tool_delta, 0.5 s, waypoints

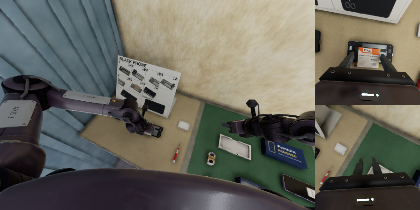R 344 504 247, -9 87 49, 99 0 17, 25. L -64 620 284, 13 93 35, 94 0 -35, 79. Base. Head 5 54. Camera 1511, 0 81 59, 100 0 0

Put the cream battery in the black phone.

R500499500 L504512501500500500494 B500500500 E501500
